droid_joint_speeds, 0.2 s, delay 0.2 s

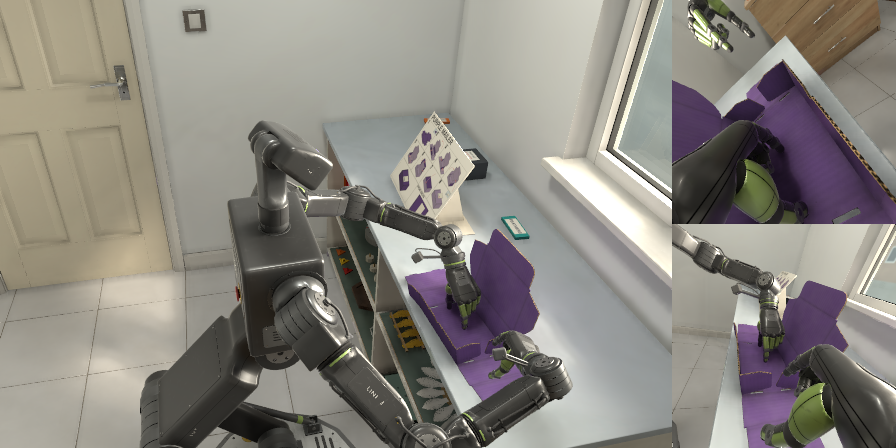R joints 43 47 -32 81 111 -78 -40, 485 -215 882, -21 44 -87, 48 82 30, 45, tips 15 7 125, 15 90 127, 6 44 73, -10 40 65, -21 39 59. L joints 64 28 -74 78 90 -58 -47, 520 41 777, 7 0 -100, -7 100 -1, 46, tips 16 -5 124, 15 -89 126, 6 -43 74, -10 -41 66, -21 -40 59. Torso joints 353. Base. Camera -123 -1035 1905, 22 80 -56, 97 -25 1

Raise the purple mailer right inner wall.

[0.20, -0.28, -0.21, -0.53, -0.31, -0.32, -1.05, 0.59, 0.001, 0.011, -0.019, 0.001, -0.021, -0.031, 0.000, 0.000, 0.000, 0.000, 0.000, 0.000, 0.000, 0.000, 0.000, 0.00, 0.00, 0.00, 0.00, 0.00, 0.00, 0.00, 0.68, 0.000, 0.000, 0.000, 0.000, 0.000, 0.000, 0.000, 0.000, 0.000, 0.000, 0.000, 0.000, 0.000, 0.000, 0.000, 0.000, 0.000, 0.000, 0.00]
